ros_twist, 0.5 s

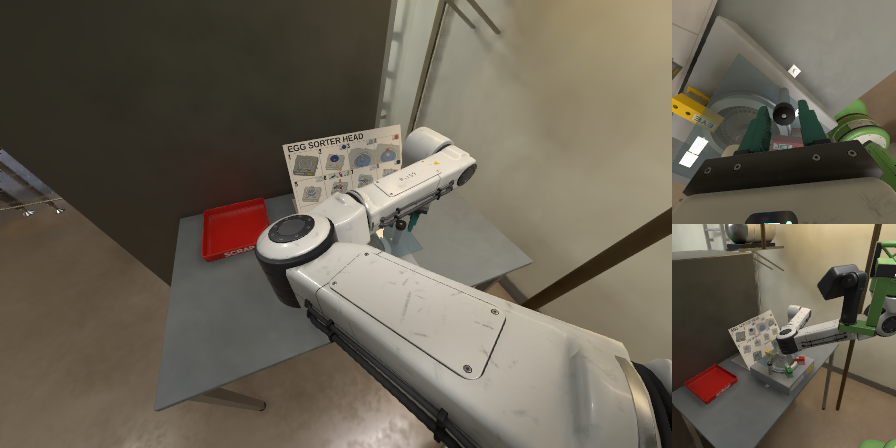R 769 -219 978, 0 0 -100, -76 -65 0, 40. Base. Camera 509 154 1444, 57 -35 -75, -52 -85 0

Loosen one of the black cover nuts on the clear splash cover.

twist: {linear: {x: 0.001, y: 0.000, z: 0.000}, angular: {x: 0.00, y: 0.01, z: -2.14}}
gripper: {position: 0.040}
cmd_vel: {linear: {x: 0.000, y: 0.000}, angular: {z: 0.000}}
